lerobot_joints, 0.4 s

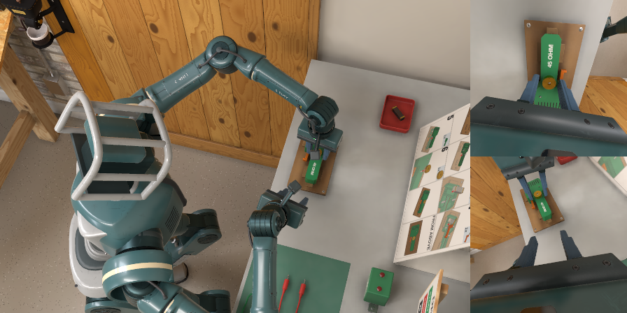R joints 82 45 -65 124 -104 68 27, 447 -45 108, 44 56 -70, 79 -61 0, 46. L joints 112 19 -110 71 -66 86 102, 541 104 55, -2 0 -100, -82 58 2, 38. Torso joints 253. Base. Camera 317 -675 1532, 0 48 -88, 99 -15 -8
{"right_j1.pos": 81.9, "right_j2.pos": 44.8, "right_j3.pos": -65.0, "right_j4.pos": 123.9, "right_j5.pos": -104.0, "right_j6.pos": 68.4, "right_j7.pos": 26.8, "right_grip.pos": 42, "left_j1.pos": 111.5, "left_j2.pos": 19.1, "left_j3.pos": -110.1, "left_j4.pos": 71.5, "left_j5.pos": -65.8, "left_j6.pos": 86.0, "left_j7.pos": 102.4, "left_grip.pos": 34, "t1.pos": 252.7, "forward.pos": 0.0, "left.pos": 0.0, "turn_left.pos": 0.0}

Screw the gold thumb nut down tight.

{"right_j1.pos": 81.9, "right_j2.pos": 44.8, "right_j3.pos": -65.0, "right_j4.pos": 123.9, "right_j5.pos": -104.0, "right_j6.pos": 68.4, "right_j7.pos": 26.8, "right_grip.pos": 42, "left_j1.pos": 111.5, "left_j2.pos": 19.1, "left_j3.pos": -110.1, "left_j4.pos": 71.5, "left_j5.pos": -65.8, "left_j6.pos": 86.0, "left_j7.pos": 102.4, "left_grip.pos": 0, "t1.pos": 252.7, "forward.pos": 0.0, "left.pos": 0.0, "turn_left.pos": 0.0}
